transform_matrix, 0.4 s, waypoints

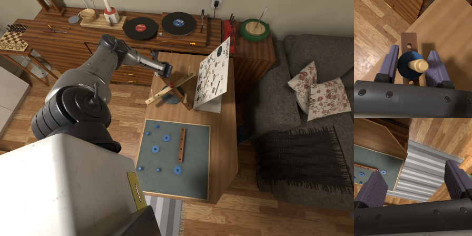R 545 -252 513, 0 0 -100, 0 -100 0, 94. L 348 723 132, -3 73 -68, 100 5 0, 44. Base. Head 66 68. Camera 183 52 907, 15 35 -93, 91 -41 0
right matrix: 1.000 0.000 0.001 0.545 0.000 -1.000 -0.001 -0.252 0.001 0.001 -1.000 0.513; gripper: 0.094
left matrix: -0.034 0.999 -0.031 0.348 0.682 0.046 0.730 0.723 0.730 0.004 -0.683 0.132; gripper: 0.044
base: 0.000 0.000 0.000
head: 1.150 1.181

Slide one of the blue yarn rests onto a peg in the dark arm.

right matrix: 1.000 0.000 0.001 0.546 0.000 -1.000 0.000 -0.251 0.001 0.000 -1.000 0.513
left matrix: -0.034 0.999 -0.030 0.348 0.683 0.045 0.729 0.723 0.730 0.005 -0.684 0.128; gripper: 0.034
head: 1.149 1.181
